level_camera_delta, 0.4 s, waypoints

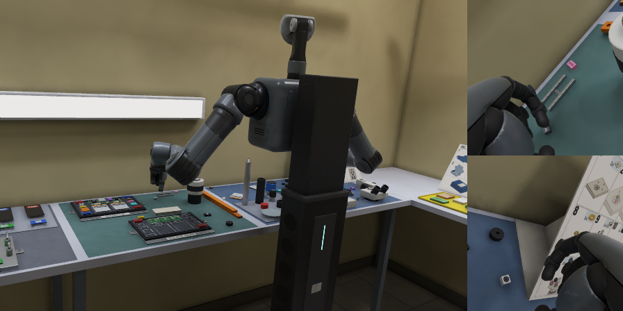R 439 490 2021, 1 100 0, 9 0 100, 16, tips 17 23 108, 26 69 109, 6 44 75, -13 40 67. L -275 530 1639, 0 100 -1, 26 -1 -96, 11, tips 18 -27 107, 26 -65 109, 6 -44 75, -13 -40 67. Base. Camera 588, 2 21 98, 100 -8 0

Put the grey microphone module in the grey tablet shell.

R500500500500500500501t500500500i500501500m500500500r500500500 L469530543500479501501t500500500i500500500m500500500r500500500 B500500500
